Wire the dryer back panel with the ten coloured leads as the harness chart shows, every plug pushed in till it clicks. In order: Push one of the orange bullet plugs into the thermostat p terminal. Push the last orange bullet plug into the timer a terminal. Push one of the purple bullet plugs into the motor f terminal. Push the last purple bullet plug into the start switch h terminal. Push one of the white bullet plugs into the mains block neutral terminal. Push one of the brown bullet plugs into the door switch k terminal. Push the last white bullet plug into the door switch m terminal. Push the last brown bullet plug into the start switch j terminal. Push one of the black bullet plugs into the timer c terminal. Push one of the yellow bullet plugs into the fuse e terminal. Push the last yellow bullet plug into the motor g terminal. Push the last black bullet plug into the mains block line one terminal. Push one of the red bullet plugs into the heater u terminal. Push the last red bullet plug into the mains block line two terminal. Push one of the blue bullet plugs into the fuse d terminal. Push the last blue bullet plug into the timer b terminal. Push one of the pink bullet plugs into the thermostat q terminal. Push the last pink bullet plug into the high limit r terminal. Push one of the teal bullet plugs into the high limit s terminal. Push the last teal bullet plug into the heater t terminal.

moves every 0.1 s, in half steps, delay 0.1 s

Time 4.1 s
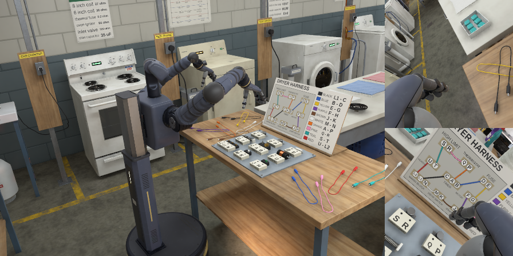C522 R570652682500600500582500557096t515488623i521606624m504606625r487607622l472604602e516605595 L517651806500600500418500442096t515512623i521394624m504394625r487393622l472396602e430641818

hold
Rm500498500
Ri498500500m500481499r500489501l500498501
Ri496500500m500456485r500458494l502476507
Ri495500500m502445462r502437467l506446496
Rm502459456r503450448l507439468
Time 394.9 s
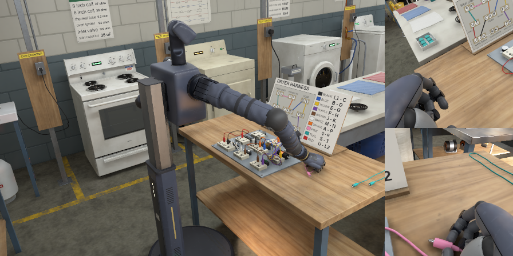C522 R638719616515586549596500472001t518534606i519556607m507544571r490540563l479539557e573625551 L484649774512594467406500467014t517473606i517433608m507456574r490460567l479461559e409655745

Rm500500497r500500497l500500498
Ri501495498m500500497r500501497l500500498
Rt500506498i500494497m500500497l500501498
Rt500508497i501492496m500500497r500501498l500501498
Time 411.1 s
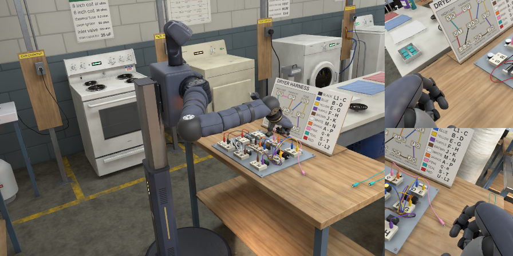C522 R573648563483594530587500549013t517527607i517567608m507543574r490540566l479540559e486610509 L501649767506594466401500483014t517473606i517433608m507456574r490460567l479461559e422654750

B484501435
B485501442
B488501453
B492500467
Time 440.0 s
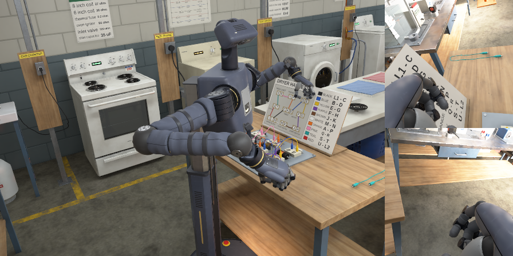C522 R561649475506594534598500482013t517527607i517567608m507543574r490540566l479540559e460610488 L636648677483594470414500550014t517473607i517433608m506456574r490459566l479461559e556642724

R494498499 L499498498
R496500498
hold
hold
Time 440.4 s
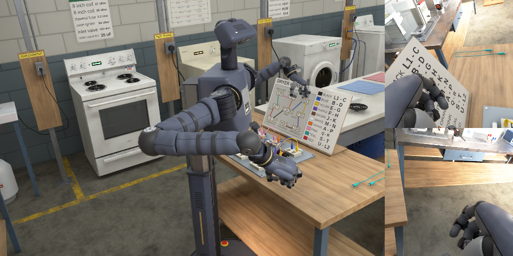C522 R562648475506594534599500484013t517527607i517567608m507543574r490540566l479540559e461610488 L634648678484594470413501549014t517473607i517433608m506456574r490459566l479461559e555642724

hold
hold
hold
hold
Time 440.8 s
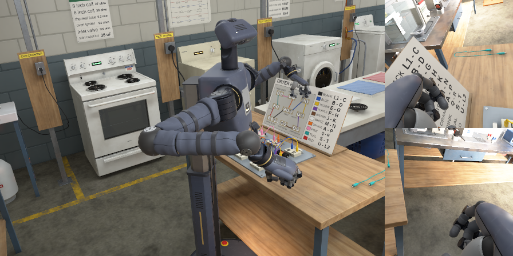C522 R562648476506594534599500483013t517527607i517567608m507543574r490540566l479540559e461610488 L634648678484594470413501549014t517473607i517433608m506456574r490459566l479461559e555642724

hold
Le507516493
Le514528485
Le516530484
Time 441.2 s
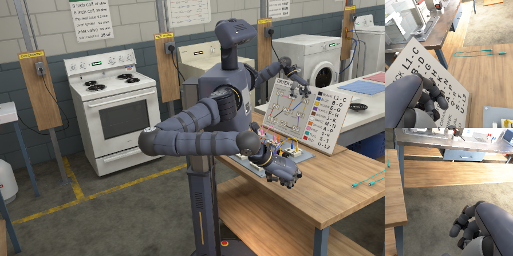C522 R562648476506594534599500483013t517527607i517567608m507543574r490540566l479540559e461610488 L634648678484594470413501549014t517473607i517433608m506456574r490459566l479461559e557645722

L505506486500502500500
L514514465498504501500
L526524440497508502500
L536536417497512502500e547488503
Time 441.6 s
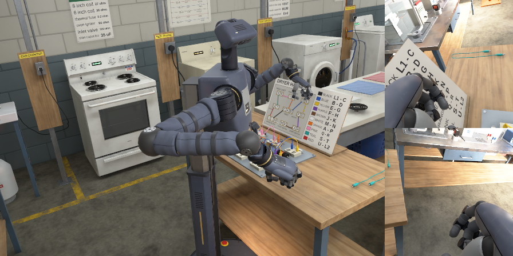C522 R562648476506594534599500483013t517527607i517567608m507543574r490540566l479540559e461610488 L637651671482593469415500552014t517473607i517433608m506456574r490459566l479461559e561646722

L543542405497514502500
L545542401494514502500
L543540405494512502500
L539538410494512502500
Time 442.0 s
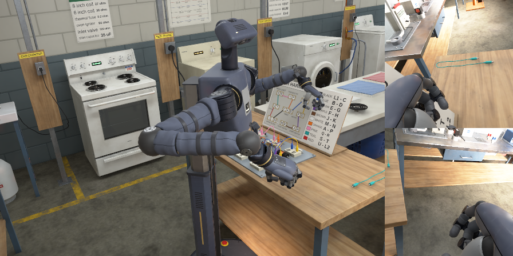C522 R562648476506594534599500483013t517527607i517567608m507543574r490540566l479540559e461610488 L646660650476592469421500561014t517473607i517433608m506456574r490459566l479461559e576639723

L537536414496512501500e577482484
L538536416496510501500e575514463
L538536413494510502500e568550441
L541540406495512504500
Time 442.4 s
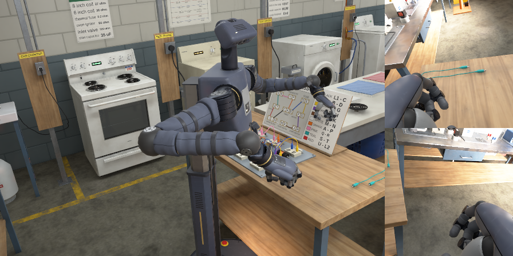C522 R562648476506594534599500483013t517527607i517567608m507543574r490540566l479540559e461610488 L653667634472591469426500567014t517473607i517433608m506456574r490459566l479461559e589638719

L542542401495514504500
L544542400496514501500
L544542400496512501500
L542542401497512502500
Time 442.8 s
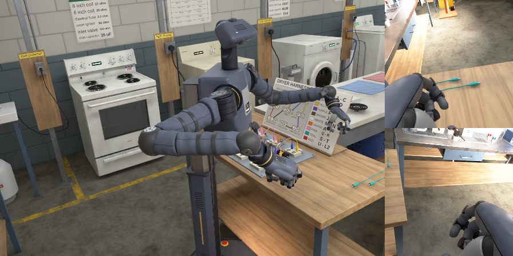C522 R562648476506594534599500483013t517527607i517567608m507543574r490540566l479540559e461610488 L664678610465589470434500575014t517473607i517433608m506456574r490459566l479461559e607653695

L542544401497514502500
L542546401495514504500
L542548401495512504500
L541550404497512502500
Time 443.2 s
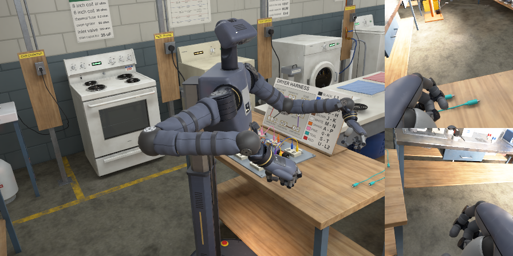C522 R562648476506594534599500483013t517527607i517567608m507543574r490540566l479540559e461610488 L673688589458586471443500582014t517473607i517433608m506456574r490459566l479461559e618657671

L536556410498512504500
L520568429498512504500
L505574449498510501500
L495568472497506500500
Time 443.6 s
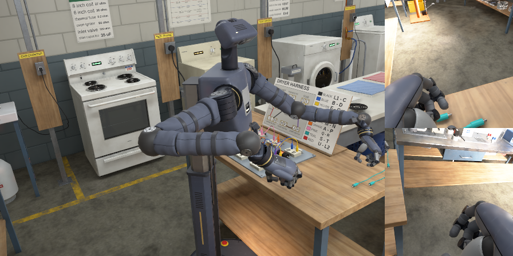C522 R562649475506594534599500483013t517527607i517567608m507543574r490540566l479540559e461610488 L677702573453584474451499587014t517473607i517433608m506456574r490459566l479461559e623654649

L489554488
L493530497500502500500
hold
L500500500
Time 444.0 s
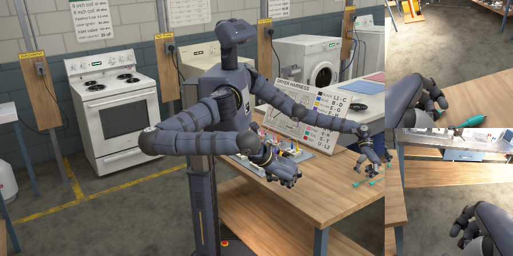C522 R562648476506594534599500483013t517527607i517567608m507543574r490540566l479540559e461610488 L676709571452584475453500588014t517473607i517433608m506456574r490459566l479461559e623655645

hold
L497502500500498500500
L479516491500496497500
L462534481502494496500
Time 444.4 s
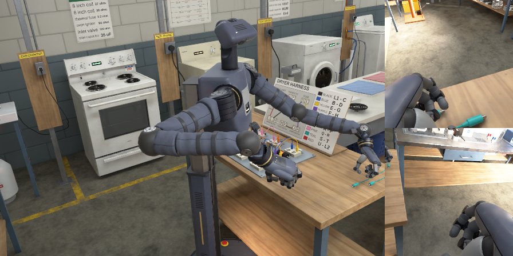C522 R562648476506594534599500483013t517527607i517567608m507543574r490540566l479540559e461610488 L674710570454585474452500588014t517473607i517433608m506456574r490459566l479461559e621657646

L459546480502494496500
L468548483502496496500
L483532490
hold
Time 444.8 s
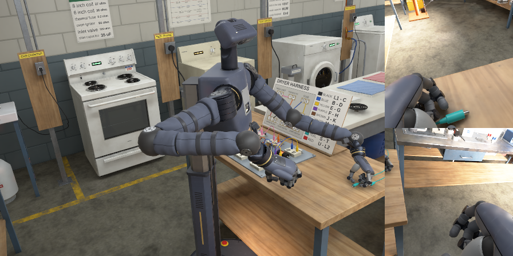C522 R562648476506594534599500483013t517527607i517567608m507543574r490540566l479540559e461610488 L667719567456586474449500586014t517473606i517433608m506456574r490459566l479461559e616663647

hold
Lt500496500i500504500
Lt500495500
Li501505500
L498504501i501505500
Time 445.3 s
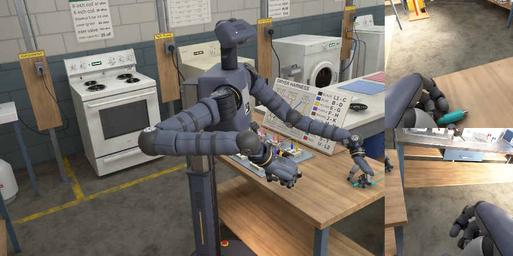C522 R562648476506594534599500483013t517527607i517567608m507543574r490540566l479540559e461610488 L668719567456586474449500586009t518470606i518436607m506456574r490459566l479461559e616663647

Lt500498500
Li500505500
Lt499498500i500505500
Lt499497500
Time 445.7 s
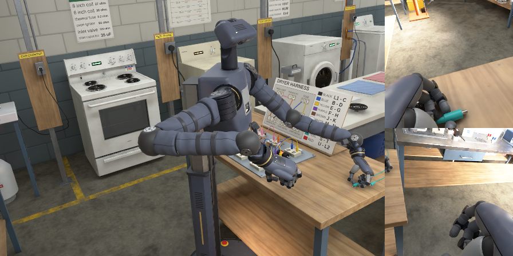C522 R562648476506594534599500483013t517527607i517567608m507543574r490540566l479540559e461610488 L667719567457586474449500586004t518468606i519441607m506456574r490459566l479461559e616663647

Lt500501500i500499500
Lt500498499i500502499m500500499r500500499l500500499
Lt500494497i501505497m500500497r500500497l500500497
Lt500492496i501507496
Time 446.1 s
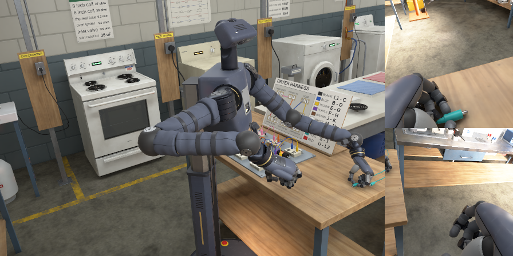C522 R562648476506594534599500483013t517527607i517567608m507543574r490540566l479540559e461610488 L667719567457586474449500586002t518467606i518443607m506456573r490459565l479461559e616663647

Lt500493497m500500497r500500497
Lt500493497i501508497m500500497r500500497l501499498
Lm500500497l501499498
Lt501493497m500500497r500500497l501499498
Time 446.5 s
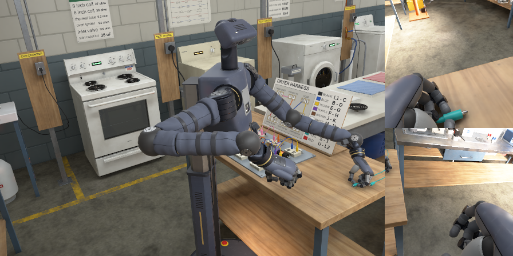C522 R562648476506594534599500483013t517527607i517567608m507543574r490540566l479540559e461610488 L667719567456586474449500586000t518465605i519444607m506456569r490460562l479460556e616663647

Lm500500497l500500498
L500498500t501490496i502509495m500500497r500499497l500500498
L500478500t502484491i504515490l500499498
L500450500t502481489i504517488m500499498r500499498
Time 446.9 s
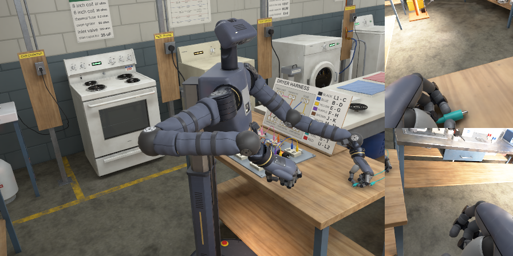C522 R562648476506594534599500483013t517527607i517567608m507543574r490540566l479540559e461610488 L667719567456586474449500586000t518465606i519444607m506456565r490459559l479460553e616663647

L503416500504504492500t502486492i503514491m500499498r500499498l500499498
L506392501508510484500t501490495i502510494m500499498
L508380501511514477500t501488494i502512493l500499499
L510380500512516476500t502486492i503514491r499499499e538454519
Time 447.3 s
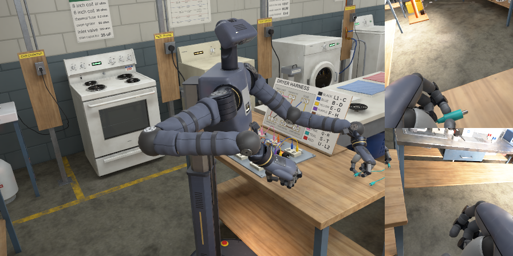C522 R562648476506594534599500483013t517527607i517567608m507543574r490540566l479540559e461610488 L668699567463591480453500588001t518465606i519444607m506455563r490458556l478459551e620658654

L509382499513516473500t502483490i503516489
L510384500513516473500t503481488i501518487
L508384501510518473500t503479487i504520486
L508382501510518473500t503480487
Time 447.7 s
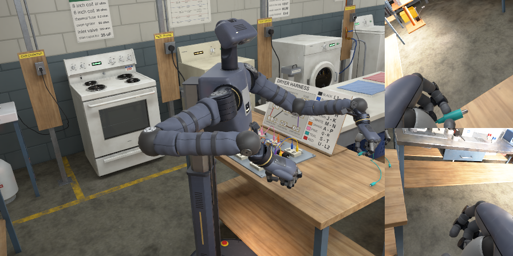C522 R562648476506594534599500483013t517527607i517567608m507543574r490540566l479540559e461610488 L671674568481598493464500593000t518465606i519444607m506455563r490457556l478458551e628647655

L508382501509516471500
L508384501509514471500
L508386501508514470500t502483490i503516489m500500499
L508384501508514470500t502488493i503512492m500499498r500499499l500500499
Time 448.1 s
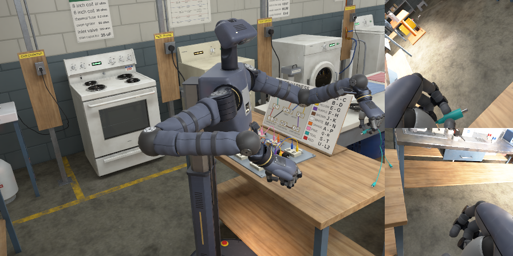C522 R562648476506594534599500483013t517527607i517567608m507543574r490540566l479540559e461610488 L674648568503600501475500597000t518465606i519444608m506455563r490457556l478458551e635634653

L507384503508514470500t501492496i502509495
L507386503507514468500m501500500
L504386505504514468500m500501501
L501386509504514468500
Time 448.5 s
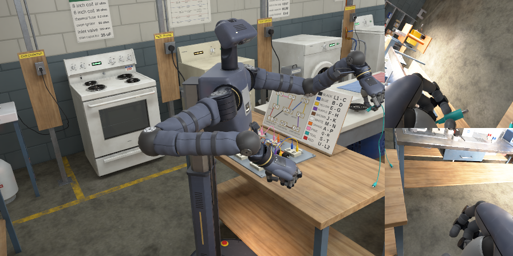C522 R562648476506594534599500483013t517527607i517567608m507543574r490540566l479540559e461610488 L676623569527596504486500599001t518465606i520444608m507454561r490457555l478458550e639620651

L497386517504514468500
L492390526503514466500
L479396540500514466500
L467406553500514466500
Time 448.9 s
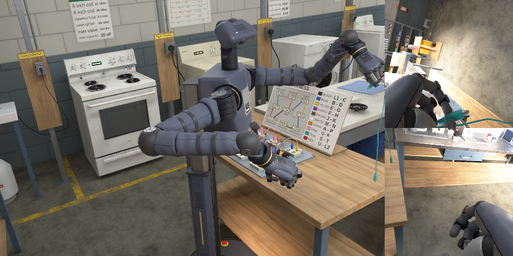C522 R562648475506594534599500483013t517527607i517567608m507543574r490540566l479540559e461610488 L676598573551586502497500600001t518465606i520444608m506455562r490457555l478458550e641608653

L453424568499514468500e496474560
L441442579499512471500t502489494i501510493r500500501l501500501e492484575
Re500500500 L433462588500510476500t502487493i501512492e487500578
L428480591499510481500t502485492i500514490m500500501
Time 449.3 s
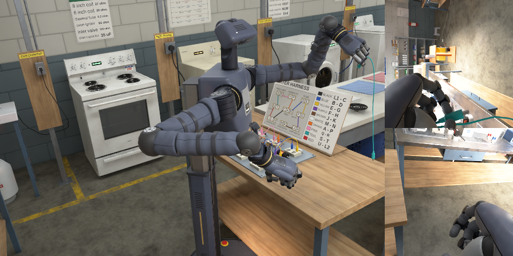C522 R562648476506594534599500483013t517527607i517567608m507543574r490540566l479540559e461610488 L665582588570571495507500600001t518466606i524444608m506455562r490457556l478458550e639604668

L428492591498508484500t503482489i499516488
L425500591498506487500t504481488i503517487
L425504591499506488500t503479487i504519486
L427506590500506490500
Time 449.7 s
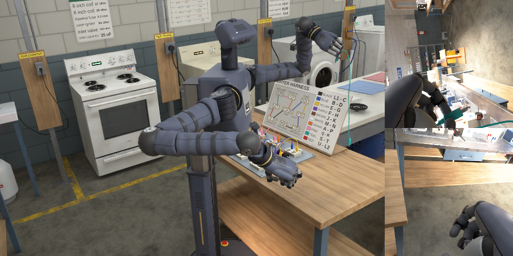C522 R562648476506594534599500483013t517527607i517567608m507543574r490540566l479540559e461610488 L649580608578561490513500599000t519465605i519444607m506455563r490457556l478458551e632608687

L430506585500506490500t502480488
L436506576499504491500
L450506561498502494500
L464504543499502496500
